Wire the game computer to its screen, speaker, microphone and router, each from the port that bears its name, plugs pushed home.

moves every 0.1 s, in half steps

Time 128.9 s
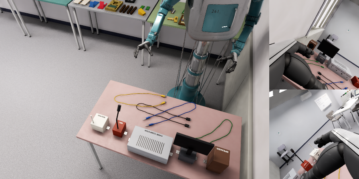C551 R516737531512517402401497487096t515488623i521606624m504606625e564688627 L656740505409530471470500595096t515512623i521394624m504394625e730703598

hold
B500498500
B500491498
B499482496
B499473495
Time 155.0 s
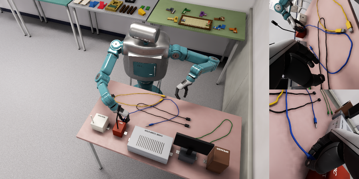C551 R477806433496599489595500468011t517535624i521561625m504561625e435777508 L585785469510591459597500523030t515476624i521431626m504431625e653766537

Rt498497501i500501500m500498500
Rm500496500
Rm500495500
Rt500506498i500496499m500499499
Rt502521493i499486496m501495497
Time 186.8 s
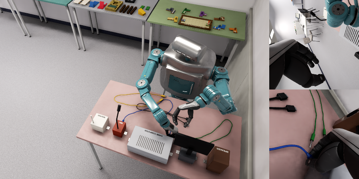C551 R557805401490599491596507473006t516537624i518559624m503558624e513762474 L559723377473565429594500465030t515476624i521431626m504431625e638742417

R480496489484496467500
R480498489485500463500e463534524
R482498489485502463500
R484498492486502467500
R490496491496502493500
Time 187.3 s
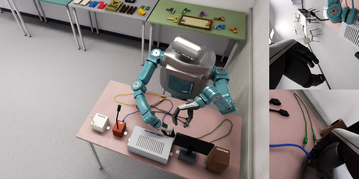C551 R555805400520596480594476476006t516537623i518559624m503558625e506772480 L559724377473565429594500465030t515476624i521431626m504431625e638742417

R495496488505502520500
R497496487512502534500t502533483i501476489
R499496487513502536500
R500496485513502538500
R499496487510500534500e552448474
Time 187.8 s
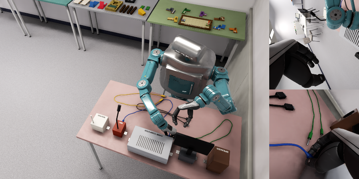C551 R556805399491599492597507475006t518537623i523559625m503558625e515762474 L559723377473565428594500465030t515476624i521431626m504431625e638742417

R493496488500498508500e517472492
R488496491492496483500e482504508
R488498491490496481500
hold
Rt498532483m502488494
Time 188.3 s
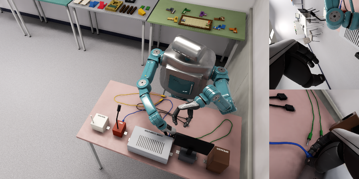C551 R555805398497599489598500478006t519538623i523560625m503558625e515761474 L559723378473565428594500465030t515476624i521431626m504431625e638742417

hold
Rt498525489i497481492m501491496
R495498495t499509497i499493498m499497499
R497500497t500499500i500501500m499500500
R499500498t500499500i500501500m499501500
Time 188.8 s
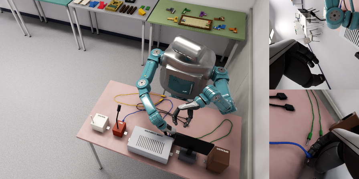C551 R555805398497599488598500478010t520536624i523562626m504559625e514761474 L559724377473565429594500465030t515476624i521431626m504431625e638742417

Rt499498500i500502500m499502500
hold
Rt499498499i500502499m500503499
R500496502t499497499i500503499m500504499
R501492504500502500500t500497500i500502500m500504500
R503490505498510500500t498496501i499502501m500505501
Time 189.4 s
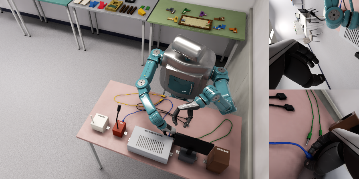C551 R555804399497599488597500477017t519532623i523565625m503564624e513761474 L559724377473565429594500465030t515476624i521431626m504431625e638742417

R503490505494520499500t497496501i498500501m500502501
R500488508493528496500m501501501
R499484510493534494500
R500480515493536496500
R499478518491536496500t499500501e451484529
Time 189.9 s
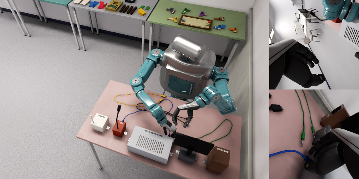C551 R555801401496598483588496453022t516529624i521565626m504566626e502761480 L559724377473565429594500465030t515476624i521431626m504431625e638742417

R498480522491538496500
R496482524491538494500t499500500
R496484526491538494500
R495488528493538496500
R493490527493538496500
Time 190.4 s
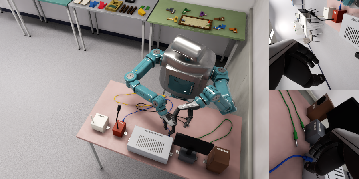C551 R554796407493597477567487427022t515528624i521565626m504566626e492757487 L559724377473565429594500465030t515476624i521431626m504431625e638742417

R491494527491536494500
R491496529491536494500
R491496529493538496500
R489500526493538496500
R487502526493538496500
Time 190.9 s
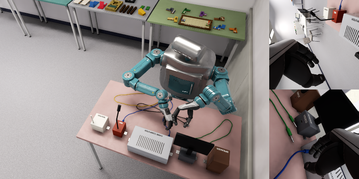C551 R552795414488595472538478410022t515528624i521565626m504566626e488760491 L559724377473565429594500465030t515476624i521431626m504431625e638742417

R485504525493538496500
R484506521491538496500
R484510513491536496500e510512494
R486510507493536496500
R489508501494532499500
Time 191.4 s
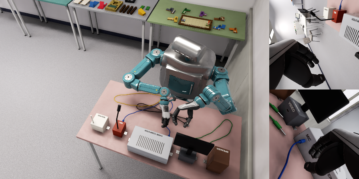C551 R547796418482594470505470405022t515528624i521565626m504566626e489764491 L559724377473565429594500465030t515476624i521431626m504431625e638742417

R495506497494524499500
R497504497496512499500
R498502500500504500500
hold
hold
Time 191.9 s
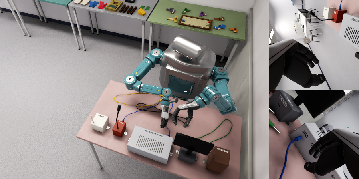C551 R546797418480593470494468406022t515528624i521565626m504566626e492766489 L559724377473565429594500465030t515476624i521431626m504431625e638742417

hold
Le483514502
Le464526505
Le455530507
L500500500e452526510
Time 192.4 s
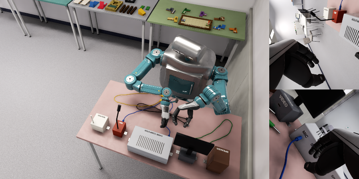C551 R546797418480593470494468405022t515528624i521565626m504566626e492766489 L559724377473565429594500465030t515476624i521431626m504431625e632746418

Le451524512
Le450520516
Le459514514
hold
hold
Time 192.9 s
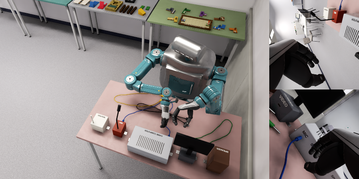C551 R546797418480593470494468405022t515528624i521565626m504566626e492766489 L559724377473565429594500465030t515476624i521431626m504431625e622751421

hold
B501500505
B504503518
B508506534
B512509549
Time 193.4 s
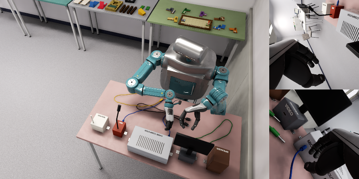C551 R556797411482593468501468405022t515528624i521565626m504566626e495766481 L572724371479565427596500472030t515476624i521431626m504431625e629750420

B514512560
B515513565
B515513565
B514511560
B511509550
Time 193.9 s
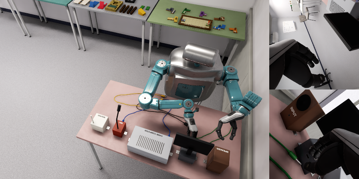C551 R592797392490593465523468408022t515528624i521565626m504566626e516766446 L617724357496565424600500495030t515476624i521431626m504431625e660750418

B508507536
B504504519
hold
hold
hold
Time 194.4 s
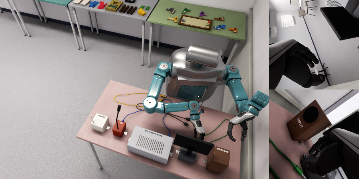C551 R600797390492593464528468409022t515528624i521565626m504566626e524766437 L626723356500565424600500500030t515476624i521431626m504431625e670750420

hold
hold
R500500500
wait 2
R505508495508500500500t500501500i500499500m500499500
R513516491516500500500
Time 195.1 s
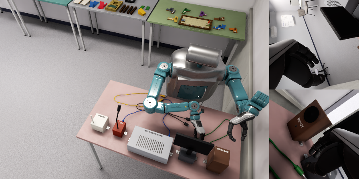C551 R601798390492594466528470409022t515528624i521565626m504566626e525766437 L626724356500565424600500500030t515476624i521431626m504431625e670750420

R519524488523500498500
R521528489525500498500
R519534488527500499500
R518536488527500499500
R511534490523500498500
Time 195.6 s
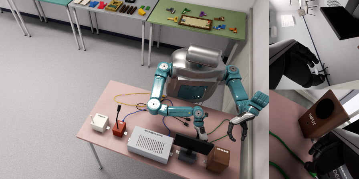C551 R606806388492599489528492404020t515529624i521564626m504565626e532768435 L627724356500565424600500500030t515476624i521431626m504431625e670750420

R505530495519500499500t500502500i500497500m500497500
R500526498511500499500i500497499m500498499
R502520499t500508498i499493498m500497499
R500516500t500501500i500498500m500499500
R500512500t500505498i500496499m500498499
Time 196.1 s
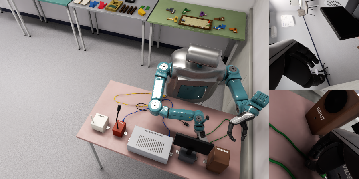C551 R607812387493600498528500404011t515534623i521559625m504562625e533771435 L627724356500565424600500500030t515476624i521431626m504431625e670750420

Rt500498501i500503501m500499500
hold
Rt500498501i500500501m500499501
Rt500503501i500497501m500496501
Rt500504500i500496500
Rt500505500i500494500m500495500
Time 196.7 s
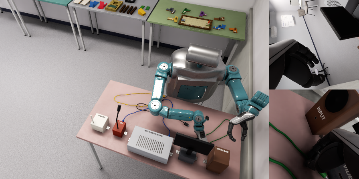C551 R607813387494600498528500404008t515535625i521557626m504558626e533771435 L627724356500565424600500500030t515476624i521431626m504431625e670750420

Rt500505500i500494500m500494500
Rt500505500i500495500m500494500
Rt500505500i500493499m500494500
R509502504t500506500i500493498m500494499e507494498
R520500509t500508499m500494499e516492494
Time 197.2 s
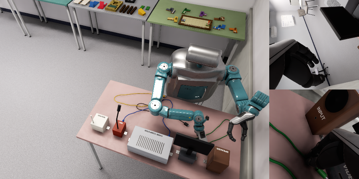C551 R607813387493600498527500404000t515538626i521551626m504551627e534771435 L626724356500565424600500500030t515476624i521431626m504431625e670750420

R531498514t500510497i499494498m500496498
R537500516t501517494i499490496m500494497
R534500513t502522491i498486494m501492495
R527502509t502521492
R515502506t501514494i499493497m501497497
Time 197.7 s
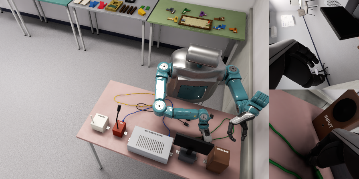C551 R615813391493600498528500404000t515541625i521549625m504550626e540770433 L627724356500565424600500500030t515476624i521431626m504431625e670750420

Rt501501498i500504500m500505499
Rt500493499i501512501m500511499
R500500500t500492500i500513500m500511500
Ri499511500
Ri499507499m500503500
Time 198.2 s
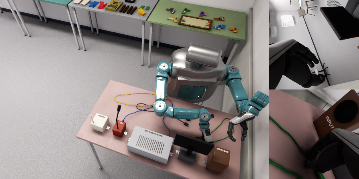C551 R616813391493600498528500404012t515534624i521561625m504561625e541771433 L627724356500565424600500500030t515476624i521431626m504431625e670750420

Ri500501500
R500498500t500497500i500501500m500502500
R498486500494500500500t500492500i500505501m500507501
R494472500489500501500t500493500
R481462503484502500500
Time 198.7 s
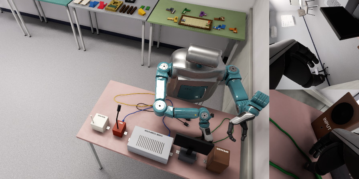C551 R615810391493600494528496404025t515527625i521567626m504567626e540770433 L627724356500565424600500500030t515476624i521431626m504431625e670750420

R468460504482504499500
R458466504482504499500
R454474503481502501500
R454482503483502502500e454490511
R462488503487502501500
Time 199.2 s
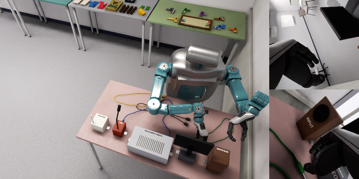C551 R605802391493597477525480405027t515526625i521568626m504568626e529767435 L627724356500565424600500500030t515476624i521431626m504431625e670751420

R477494500
R492500500498500500500
hold
hold
R504502499504508499500
